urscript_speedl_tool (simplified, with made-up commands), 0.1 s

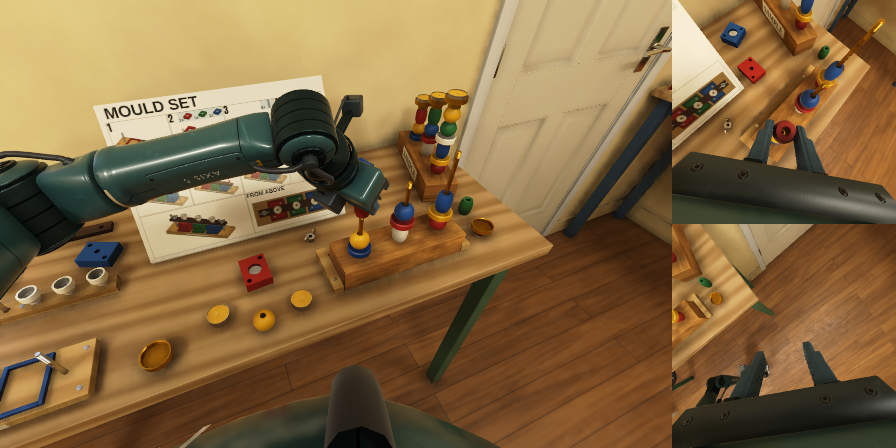R 542 199 284, 2 97 25, 100 0 -5, 51. L 42 326 383, 36 82 44, 79 -1 -62, 29. Base. Camera 500, 0 70 72, 100 0 0

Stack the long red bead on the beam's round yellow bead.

right: speedl(in_tool([0.000, 0.000, 0.000, 0.00, 0.00, 0.00]), a=5)
right: rq_move(136)
left: speedl(in_tool([-0.038, -0.002, 0.051, 0.00, 0.00, 0.00]), a=5)
left: rq_move(200)
set_base([0.000, 0.000, 0.00])
